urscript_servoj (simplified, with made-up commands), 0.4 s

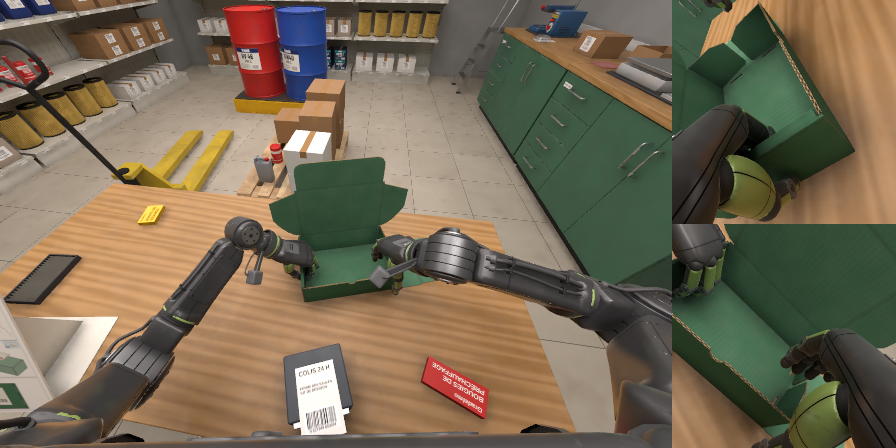R joints 49 49 -64 136 36 -84 57, 385 -125 928, -1 0 -100, 95 32 -1, 79, tips 16 -1 125, 21 92 126, 4 94 125, -12 95 122, -28 96 107. L joints 27 24 -31 98 61 -81 -44, 435 86 827, -1 0 -100, -18 98 0, 5, tips 15 -40 122, 20 -59 125, 4 -60 125, -12 -61 121, -27 -61 109. Torso joints 447. Base. Head -1 48. Camera 101 -3 1414, 67 -1 -74, -2 -100 0
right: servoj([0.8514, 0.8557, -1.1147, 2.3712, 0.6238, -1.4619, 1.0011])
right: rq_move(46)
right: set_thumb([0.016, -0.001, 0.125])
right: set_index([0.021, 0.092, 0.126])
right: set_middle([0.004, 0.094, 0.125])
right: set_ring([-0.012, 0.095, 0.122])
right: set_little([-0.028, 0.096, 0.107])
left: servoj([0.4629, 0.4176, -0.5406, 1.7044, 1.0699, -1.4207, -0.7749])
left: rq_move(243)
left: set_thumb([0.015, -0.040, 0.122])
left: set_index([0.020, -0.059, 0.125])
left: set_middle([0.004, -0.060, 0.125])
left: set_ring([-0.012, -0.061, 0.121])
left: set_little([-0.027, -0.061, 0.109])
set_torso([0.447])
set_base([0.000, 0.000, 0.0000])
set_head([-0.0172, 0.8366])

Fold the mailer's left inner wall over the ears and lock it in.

right: servoj([0.9062, 0.6865, -1.1717, 2.3322, 0.6785, -1.4253, 0.8237])
right: rq_move(64)
right: set_thumb([0.015, 0.007, 0.125])
right: set_index([0.021, 0.089, 0.126])
right: set_middle([0.004, 0.091, 0.125])
right: set_ring([-0.012, 0.091, 0.122])
right: set_little([-0.028, 0.093, 0.108])
left: servoj([0.4617, 0.4179, -0.5403, 1.7054, 1.0691, -1.4200, -0.7743])
left: rq_move(255)
left: set_thumb([0.015, -0.050, 0.119])
left: set_index([0.020, -0.049, 0.121])
left: set_middle([0.004, -0.057, 0.123])
left: set_ring([-0.013, -0.061, 0.121])
left: set_little([-0.026, -0.060, 0.109])
